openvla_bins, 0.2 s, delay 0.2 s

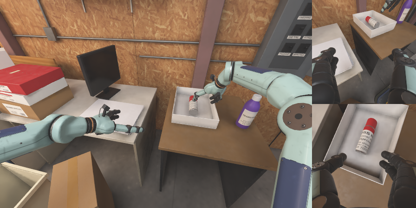R 310 -30 822, -13 42 90, 99 3 13, 97, tips 0 -61 177, 15 58 178, -15 58 178. L -143 86 632, 57 3 82, 76 34 -55, 152, tips 0 92 177, 15 -91 178, -15 -91 178. Camera 636, 0 -81 -59

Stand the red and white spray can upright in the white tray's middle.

122 128 154 125 146 134 162 128 128 128 128 128 128 128 128 128 128 128 128 128 128 128 255 128 128 128 128 128 128 128 128 128
